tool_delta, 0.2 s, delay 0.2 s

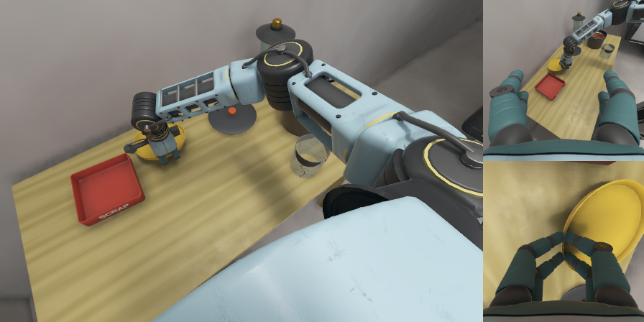R -226 576 385, -10 98 16, -51 -19 84, 0, tips 19 -5 129, 19 8 130, -19 8 131, -19 -5 130. L -398 183 14, 36 47 81, 90 5 -43, 112, tips 19 66 131, 19 -66 131, -19 -66 131, -19 66 131. Base. Head -35 58. Camera 632, 0 85 53, 100 0 0

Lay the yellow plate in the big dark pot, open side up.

R499504478500500500500t500520487i500466475m500464473r500534473 L500500500500500500500 B500500500
